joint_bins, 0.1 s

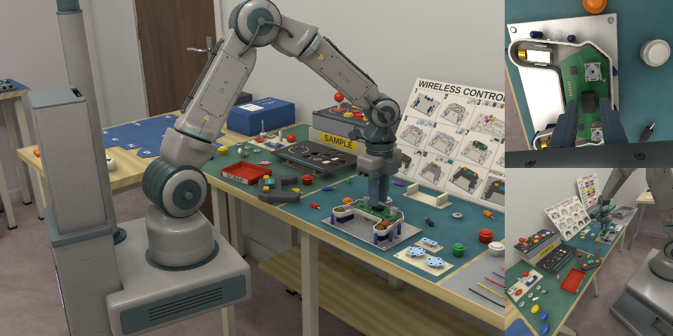R joints -8 29 -21 107 13 47 57, 540 -75 70, 0 -1 -100, 97 23 0, 24. Torso joints 439. Base. Camera -228 -1049 649, 38 85 -37, 90 -43 -5

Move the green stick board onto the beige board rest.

128 129 128 129 129 126 128 55 128 128 128 128
